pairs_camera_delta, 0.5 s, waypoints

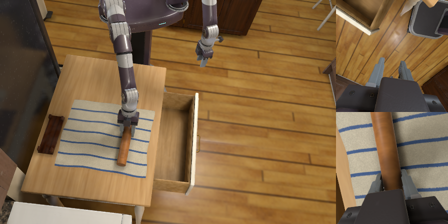R -198 102 1459, -13 79 60, -99 -14 -3, 43. L 179 -270 1605, -10 50 86, -33 -83 45, 36. Base. Camera 2235, 10 -49 -86

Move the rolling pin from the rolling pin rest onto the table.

R: position x=+0 y=+0 z=+1 rotation rx=+0.1 ry=+0.0 rz=+0.0 grip=+17 | L: position x=+0 y=+1 z=+0 | base forward=+0 left=+0 turn_left=+0.0
